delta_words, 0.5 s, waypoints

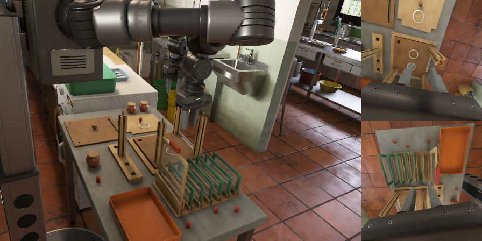R 84 455 885, 0 100 0, -77 0 -64, 30. L 24 484 1272, 0 100 1, 87 0 50, 42. Base. Camera 762, 6 45 89, 99 -12 0

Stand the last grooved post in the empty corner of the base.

R right 0 tipaway 0 L left 147 up 6 near 145 tipaway 0 open 10 B500500500
